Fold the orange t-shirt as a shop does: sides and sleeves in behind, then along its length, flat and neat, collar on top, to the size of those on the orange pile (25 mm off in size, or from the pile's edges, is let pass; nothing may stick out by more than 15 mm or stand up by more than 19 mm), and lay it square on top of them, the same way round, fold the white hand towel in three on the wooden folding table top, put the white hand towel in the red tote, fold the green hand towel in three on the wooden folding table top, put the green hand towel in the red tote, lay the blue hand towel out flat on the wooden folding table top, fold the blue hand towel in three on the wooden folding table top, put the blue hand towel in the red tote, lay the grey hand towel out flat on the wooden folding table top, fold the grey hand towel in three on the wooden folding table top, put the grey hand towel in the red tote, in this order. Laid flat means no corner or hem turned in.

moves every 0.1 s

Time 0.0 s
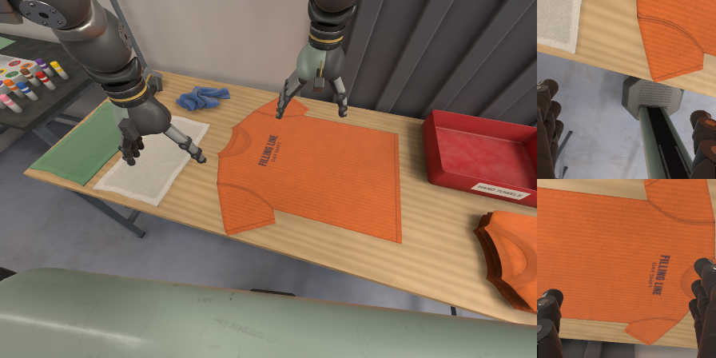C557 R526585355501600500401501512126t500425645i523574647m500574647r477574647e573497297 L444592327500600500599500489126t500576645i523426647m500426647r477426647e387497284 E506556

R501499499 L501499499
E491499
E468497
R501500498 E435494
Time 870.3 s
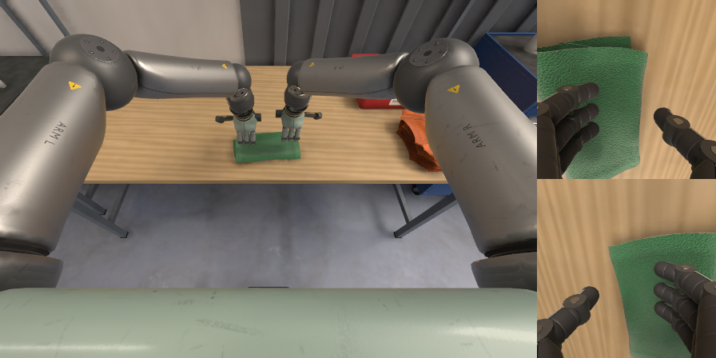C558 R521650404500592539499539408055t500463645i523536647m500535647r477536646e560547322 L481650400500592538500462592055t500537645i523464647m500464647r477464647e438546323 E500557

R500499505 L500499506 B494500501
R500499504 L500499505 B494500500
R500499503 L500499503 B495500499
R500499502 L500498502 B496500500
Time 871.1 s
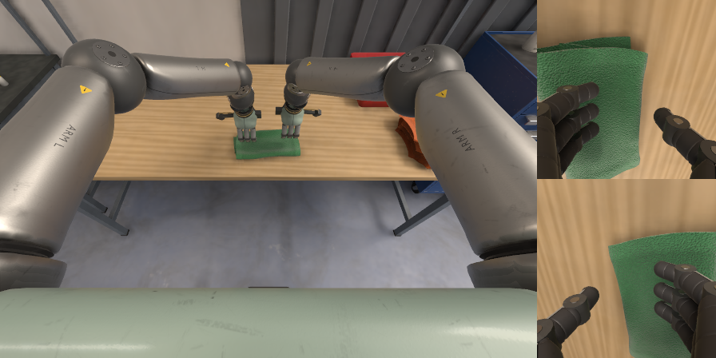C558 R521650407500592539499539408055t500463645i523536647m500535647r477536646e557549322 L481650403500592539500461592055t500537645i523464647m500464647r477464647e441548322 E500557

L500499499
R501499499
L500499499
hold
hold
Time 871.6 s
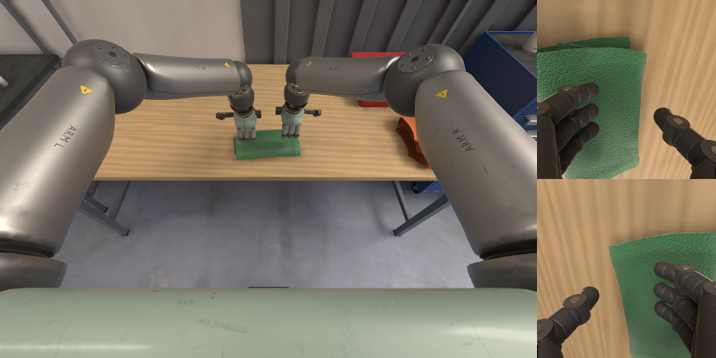C558 R521650407500592539499539408055t500463645i523536647m500535647r477536646e557549321 L481650404500592539500461592055t500537645i523464647m500464647r477464647e441548322 E500557

R500499498
R500503499 L500503499
R500507500 L499507499
R500512500499500500500e490520499 L499512499499500500500e504519501
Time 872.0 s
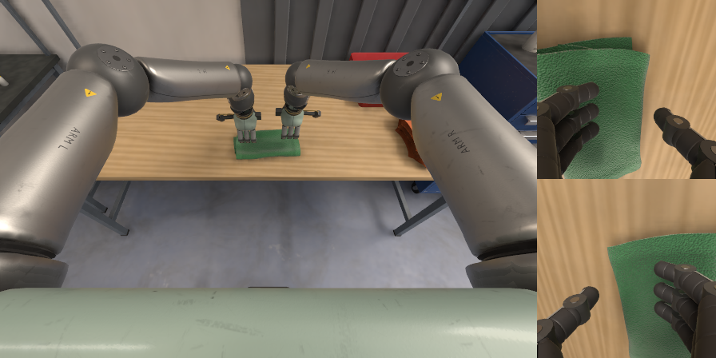C558 R521653407500592539499539408055t500463645i523536647m500535647r477536646e557551322 L481653404500592538500462592055t500537645i523464647m500464647r477464647e441549322 E500557

R500516500e488525499 L499515500499500500500
R500518500498500499500e483524496 L499519499499500500500
R500517500e480521497 L500517499499500500500
R499513500e485520496 L499514499
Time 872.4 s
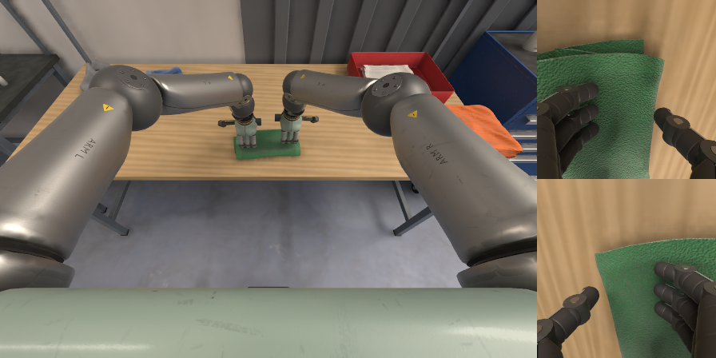C558 R521660408500593537499537407055t500463645i523536647m500535647r477536646e552559321 L481660404500593536500464593055t500537645i523464647m500464647r477464647e444556322 E500557

R500507500500500500500 L499507500500500500500
R501505498 L500504497
hold
L500500498
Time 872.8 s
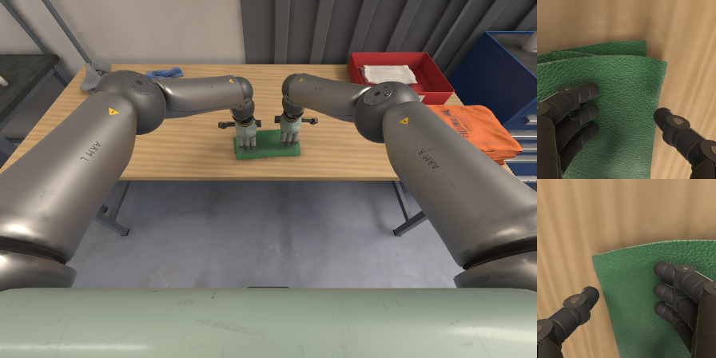C558 R521662409500593536499536407055t500463645i523536647m500535647r477536646e550562320 L480662404500593536500464593055t500537645i523465647m500464647r477465647e445558322 E500557

hold
Rm500501500
hold
R501499497 Li500499500r500499500
hold
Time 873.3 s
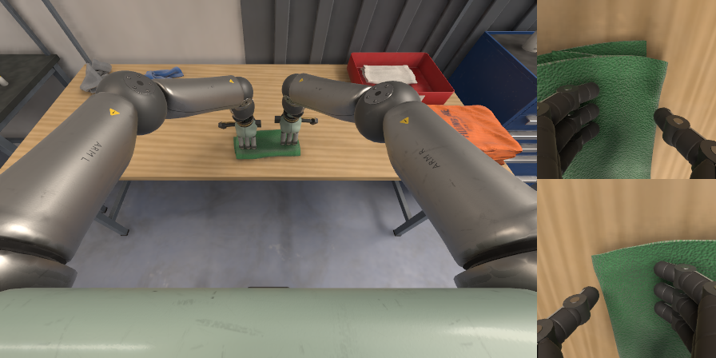C558 R521662408500593536499536407055t500463645i523536647m500536647r477536646e550562320 L480662404500593536500464593055t500537645i523465647m500465647r477465647e445559322 E500557

Rr500499500
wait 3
R501500497
L500500498
Rr500501500 Lr500498500
R501500498i500501500 Li500498500
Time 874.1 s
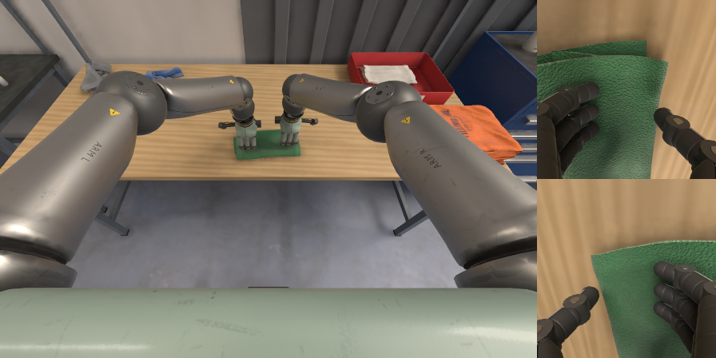C558 R521662408500593536499536407055t500463645i523535647m500535647r477535646e550562320 L480662404500593536500464593055t500537645i523465646m500465647r477465646e445559322 E500557

hold
L499500499
hold
R501500497 L500500498
R501500496 L500500497m500499499
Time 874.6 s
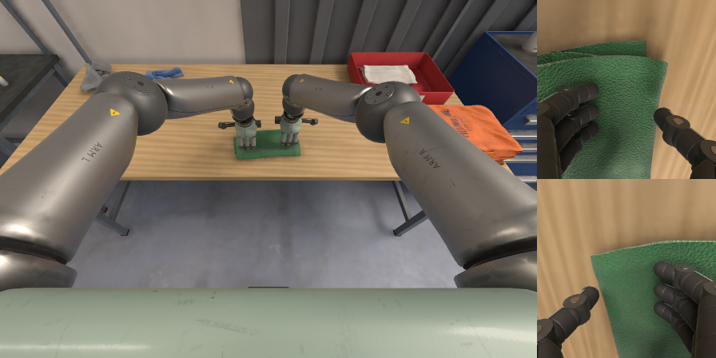C558 R521663408500593536499536407055t500463645i523535647m500535647r477535646e550562320 L480662404500593536500464593055t500537645i523464646m500465647r477464646e445559322 E500557

R500500495r500501501 L500500495
R500500492i500502500 L500500493i500498501m500498500
R501500489 L499500490
R501500486 L499499488r500498501
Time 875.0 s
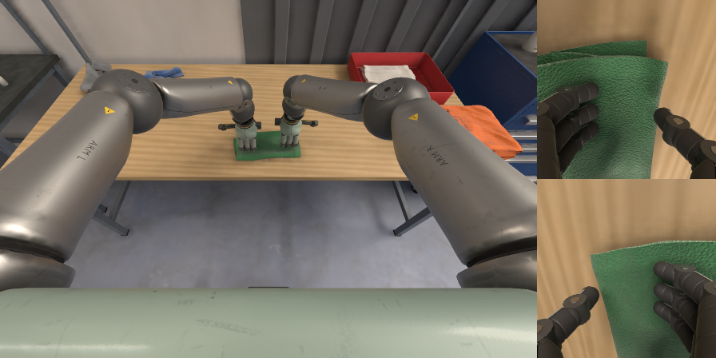C558 R521663406500593536499536407055t500463645i523535646m500535647r477535647e554561321 L481663402500593536500464593055t500537645i523465647m500465646r477465646e443558322 E500557

R500500484 L499500487
R500500483r500502500 L500500485
R501500481 L499500483
R500500480 L499500482m500498501
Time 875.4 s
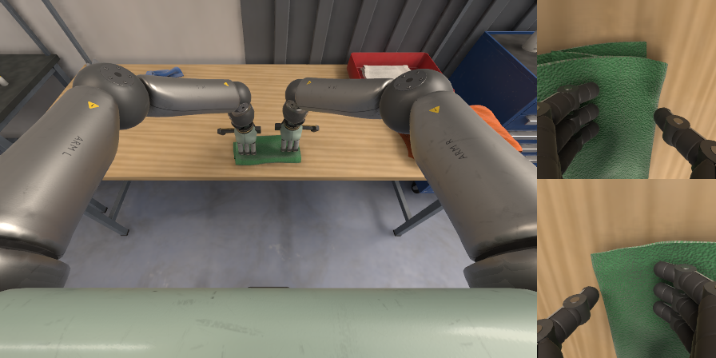C558 R521663399500593537499537407055t500463645i523535646m500535647r477535647e560557321 L480663396500593536500464593055t500537645i523465647m500464646r477464647e438555322 E500557

R500500479m500502500 L499500482r500498500
R500500478i500503501r500503500 L500500481
R501500477 L500500480
R501501477 L500500480i500497500
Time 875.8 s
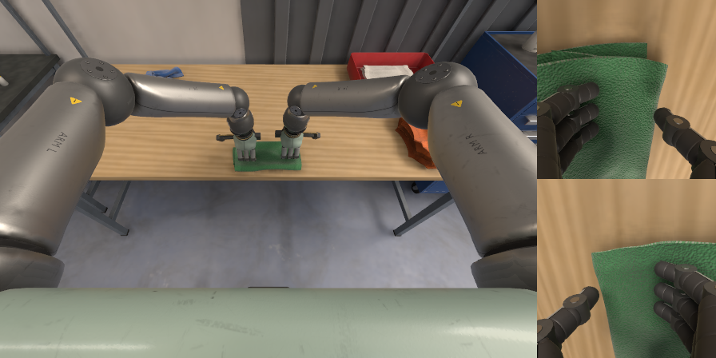C558 R521663392500593537499537407056t500463645i523536647m500536646r477535647e567555321 L480663390500593536500464593055t500537645i523465647m500464647r477464647e433553322 E500557

R500501477 L499500480
R500500478i500502500 L499501480
R500500479i500502500 L499501482
R500501481 L499500483m500499500
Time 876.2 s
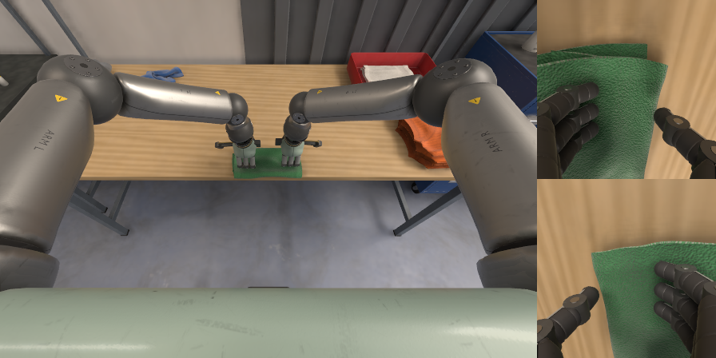C558 R521663382500593537499537407056t500463645i523536647m500536646r477536647e572554321 L480663381500593536500464593055t500537645i523464647m500464647r477464647e428552322 E500557

R500501482 L500500484
R501500484 L500500486
R500500487 L499500488r500499500
R500501489 L499500490
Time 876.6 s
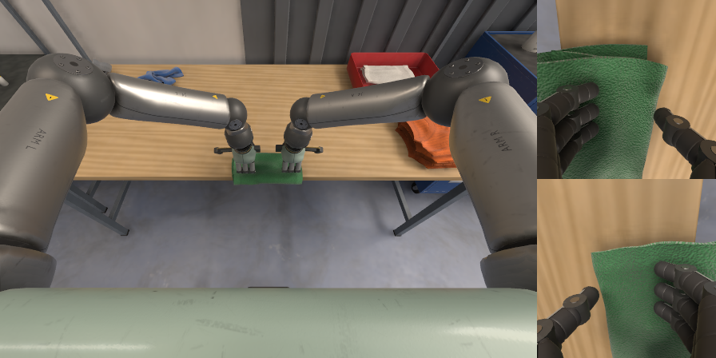C558 R521663376500593537499537407056t500463645i523536647m500536646r477535647e575553320 L480663376500593536501464593055t500537645i523464647m500464647r477464647e426552321 E500557

R500501491r500503500 L500500493
R500500494 L500500495
R500500496
hold
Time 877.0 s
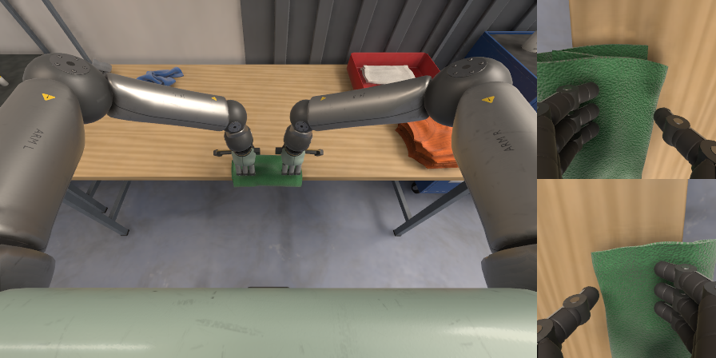C558 R521663373500593537500537407056t500463645i523536647m500536646r477536646e575553320 L480663374500593536501464593055t500537645i523464647m500464647r477464647e425551321 E500557

hold
hold
R500493496501500500500t500496500i500506500m500505501r500506500 L500493496501500500500t500504500i500494499m500494500r500495499
R500486493503500500500t500493500i500510500m500510501r500511500 L499486493503500500500t500507500i500489499m500490500r500490499
R499481489506500500500t500490500i500514500m500512500r500513500 L499481488507500500500t500510500i500485499m500486500r500487500
